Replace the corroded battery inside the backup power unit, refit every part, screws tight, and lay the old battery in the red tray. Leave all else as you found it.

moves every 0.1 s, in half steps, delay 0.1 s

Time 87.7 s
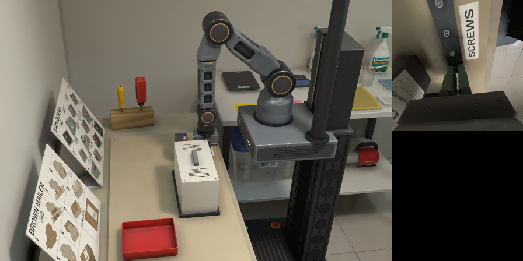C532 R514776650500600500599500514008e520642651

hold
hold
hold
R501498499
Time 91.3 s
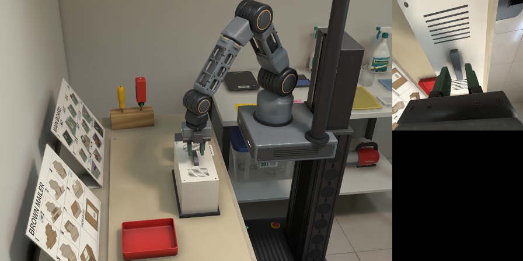C532 R503736596500600500599500514032e548625633

R500522500
R500510500
hold
hold
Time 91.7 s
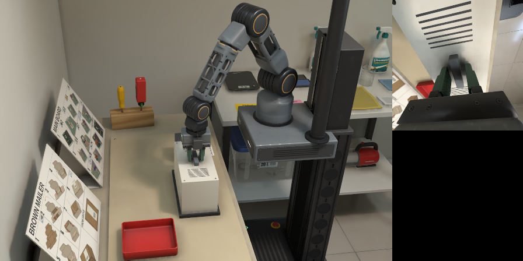C532 R503741596500600500599500514032e546627631

R500500500500500500468
hold
hold
hold
hold
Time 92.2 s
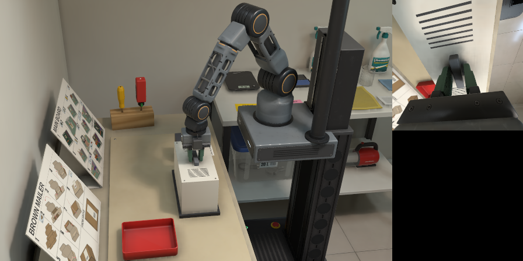C532 R503741596500600500599500514022e546627631

hold
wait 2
R500498500
R500494500
R500490500
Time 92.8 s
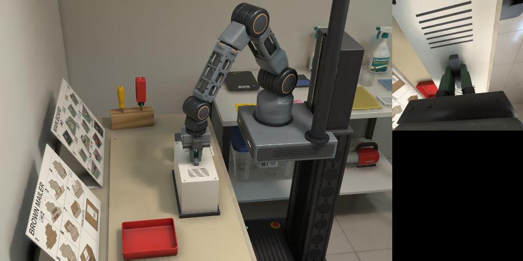C532 R503741596500600500599500514015e546627631

R500488500
R500490500
R500494500
hold
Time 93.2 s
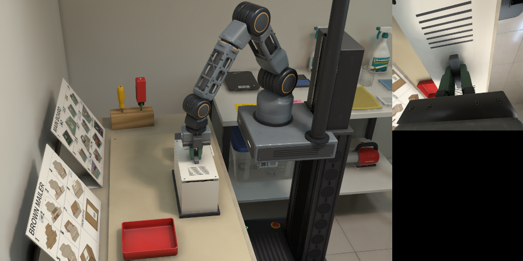C532 R503739596500600500599500514015e547626632

R500498500
hold
R499492501
R499482504
R490474513
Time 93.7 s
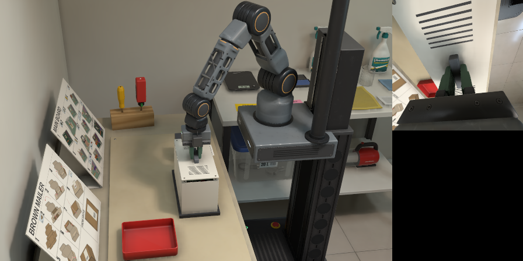C532 R502738596500600500599500514015e547626632

R477472528
R458478549
R440490570
R429496582
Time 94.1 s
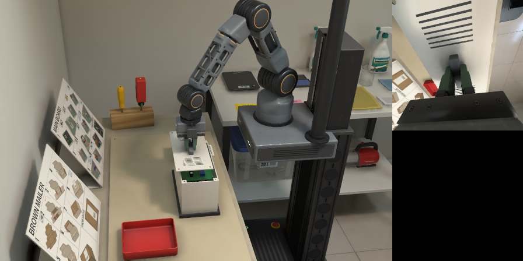C532 R495733605500600500599500514015e546624638

R427500588
R427500588
R427500588
R425498589
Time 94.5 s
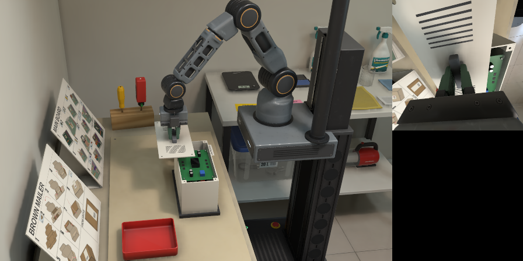C532 R479733623500600500599500514015e539627644

R425500589
R428506584
R434516578
R445538564
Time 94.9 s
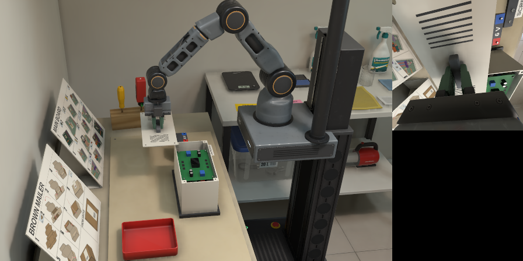C532 R466734639500600500599500513015e532630650

R463568542
R480594522
R493606507
R499610501
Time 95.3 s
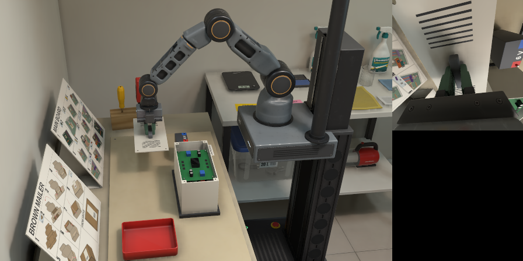C532 R459752647501600500599499514015e519643653

R501608499
R501594499
R501574499
R499548499
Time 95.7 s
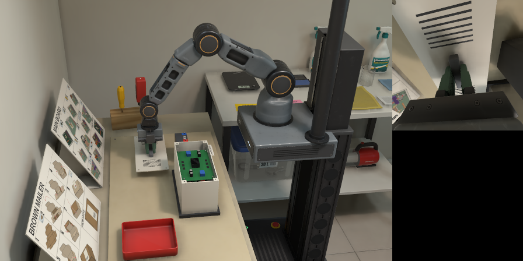C532 R459772647500600500599500514015e511655652

R501530499
R500516500
hold
R500502500
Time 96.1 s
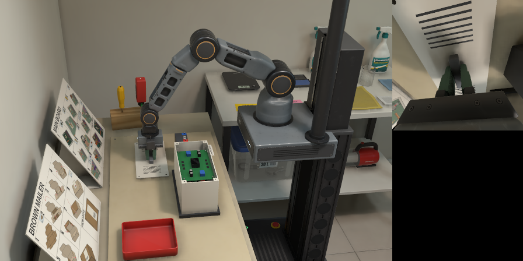C532 R459776647500600500599500514015e509658652

hold
hold
R500500500
hold
hold
hold
R500500500500500500519
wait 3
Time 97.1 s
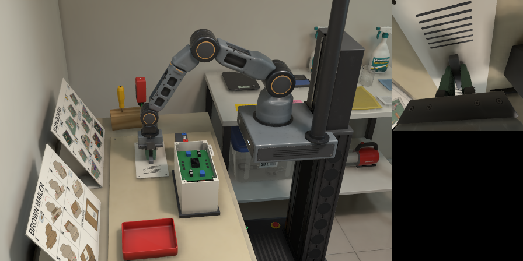C532 R459776647500600500599500514020e509658652

hold
hold
R500496500
R500488500
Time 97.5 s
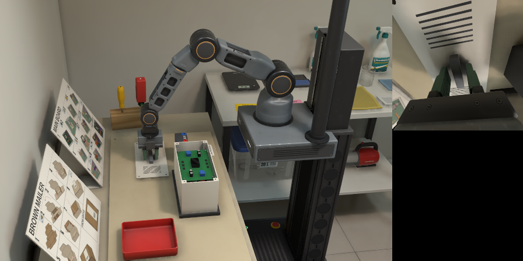C532 R459776647500600500599500514034e509658652

R500472500
R500448500
R500426500
R501408501
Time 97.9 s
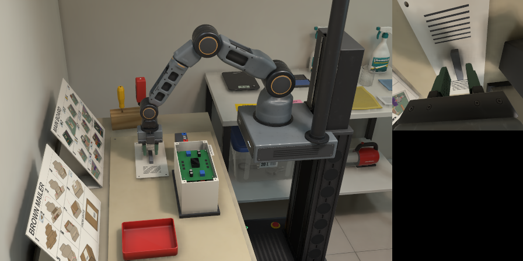C532 R459766647500600500599500514034e513651652

R503398497
R510398487
R522404473500500500509
R537424455
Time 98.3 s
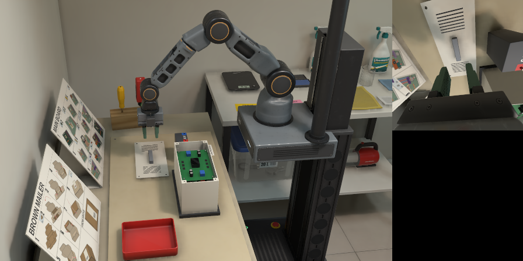C532 R461748645500600500599500513034e521641652

R552444439
R562472426
R566488422
R569498419
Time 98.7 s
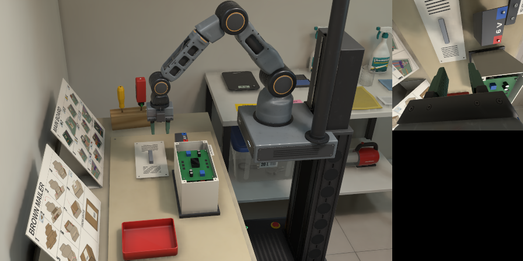C532 R472738632499600500599501513043e532631648

R571500418
R568500418
R566500419
R568500418499500499500
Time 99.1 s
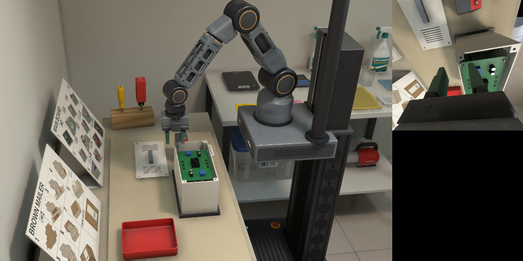C532 R486737615499600500599500513043e540627641

R568500420
R560502430
R546500444
R532500461
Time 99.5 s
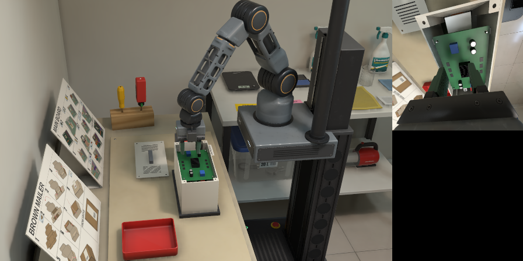C532 R499738600500600500599500513043e546626635

R519500479
hold
R501500499
hold
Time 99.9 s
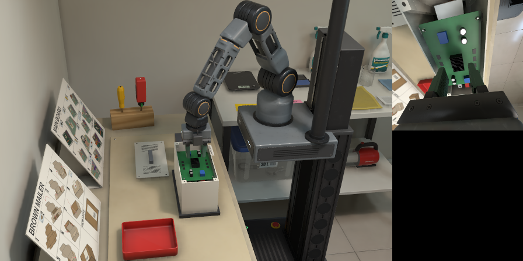C532 R503738596500600500599500513043e548626633

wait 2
R499508499
R499520499
R499534499
R500540500501500499500
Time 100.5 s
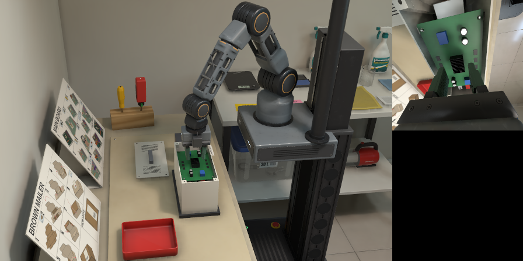C532 R502740596500600500599500513043e547626632

R500536500
R500524500
R500512500
hold
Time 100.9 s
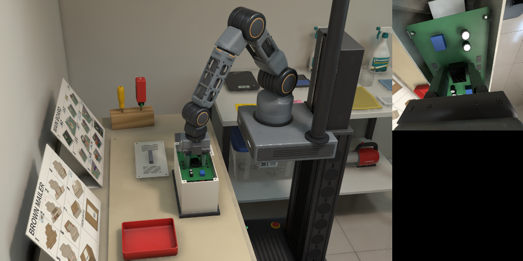C532 R502747596501600500599499513043e543630629

hold
R501500501500500500460
R501500501500500500460
R500500500500500500460
R500500500500500500462
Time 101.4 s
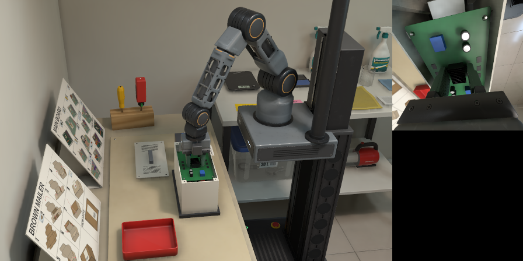C532 R503747596500600500599500514034e543630628

hold
hold
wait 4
R500488500
R500476500
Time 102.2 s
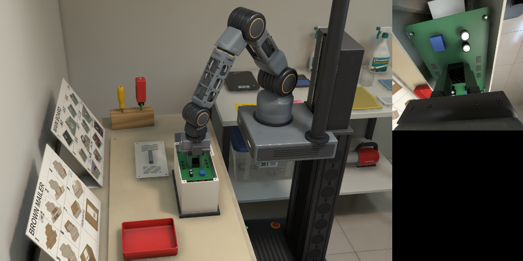C532 R503746596501600500599499513027e543630629

R496456499
R489444494
R472452483
R452470471
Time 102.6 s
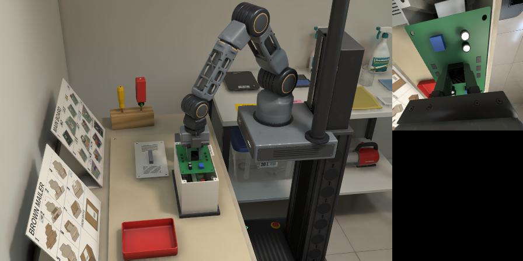C532 R500737594500600500599500513027e546627632

R431488458
R414496449
R409500446499500501500
R409504446
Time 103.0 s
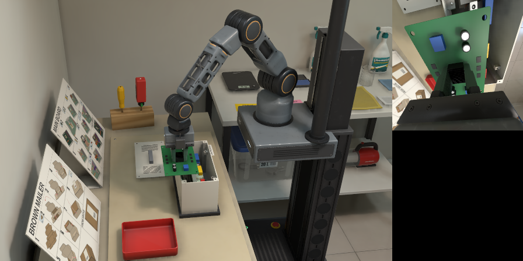C532 R486735586501600501599499513027e540632628

R420520452
R434540461
R458566474
R479588487
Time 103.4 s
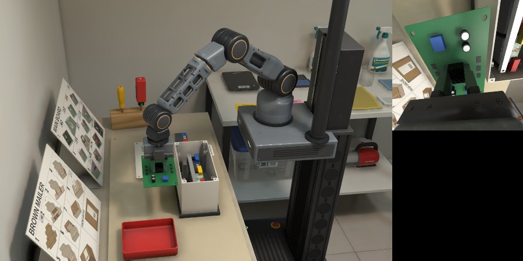C532 R470743576501600500599499513027e528649619

R493602496
R497606500
R500602500
R500594500
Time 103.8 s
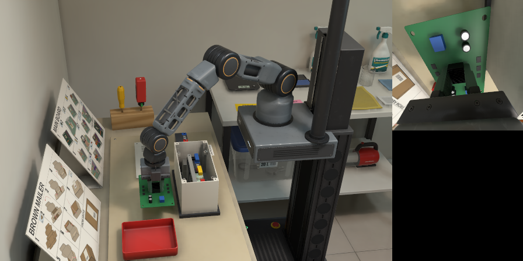C532 R469762576500600500599500513027e523658616

R500572500
R501550501
R501532501
R500522500
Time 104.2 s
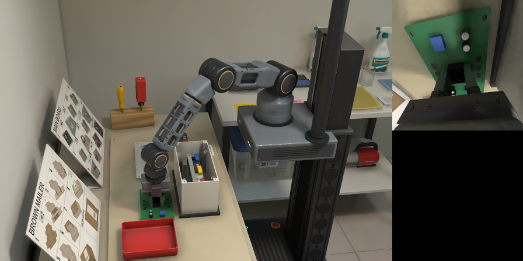C532 R469777576500600500599500513027e520670613

R499510499
hold
hold
R501502501500500500519
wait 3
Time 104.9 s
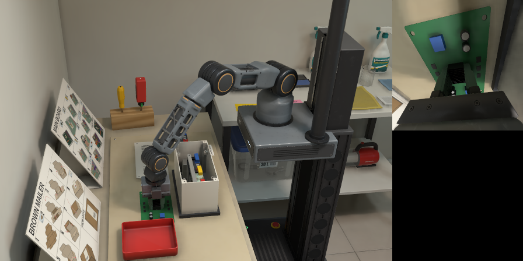C532 R469778576500600500599500514027e519671613

hold
hold
hold
hold
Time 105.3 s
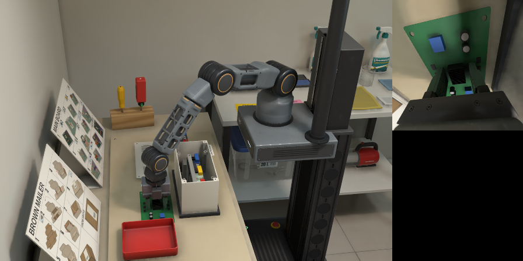C532 R469778576500600500599500514046e519671613

R500494500
R500484500
R500466500
R500444500
R500420500
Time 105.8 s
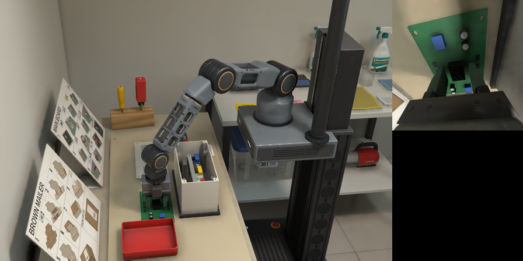C532 R469775576500600500599500514046e520669613

R500404500
R500398500
R501394501
R510404507
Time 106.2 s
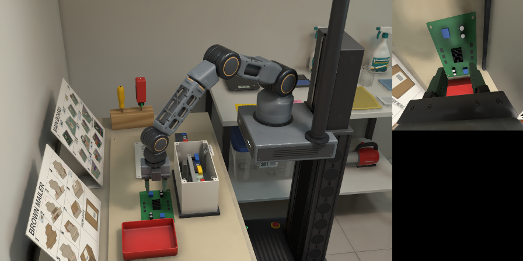C532 R469754576500600500599500514046e526653618

R524420516
R542444529500500500470
R563468542
R577488553
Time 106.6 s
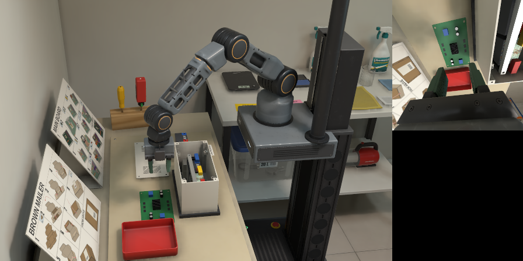C532 R474739579500600500599500513046e531643622

R584498558
R581504555
R573506549
R556506538
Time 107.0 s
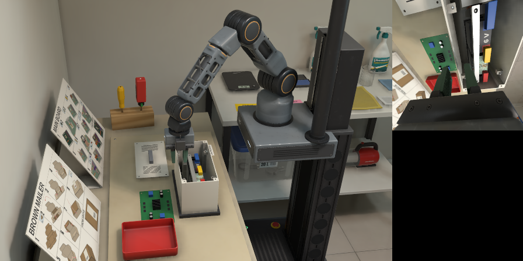C532 R492738591499600500599501514020e543629630

R536506526
R520504514
hold
hold
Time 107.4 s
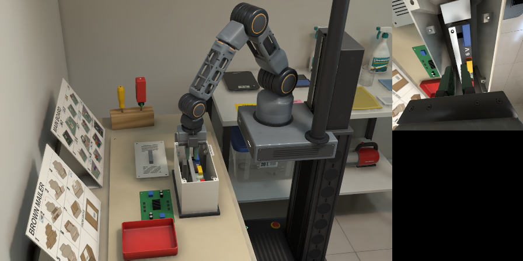C532 R499739596500600500599500514016e545627632

hold
hold
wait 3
R500512500
R500526500
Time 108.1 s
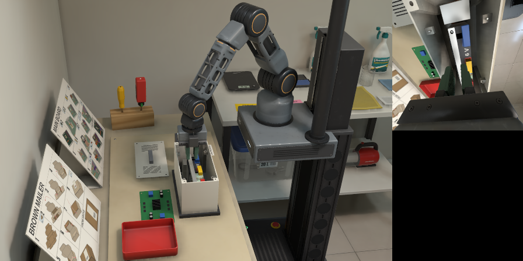C532 R499739596500600500599500514016e545627632

R500544500
R500556500
R500550500
R500532500
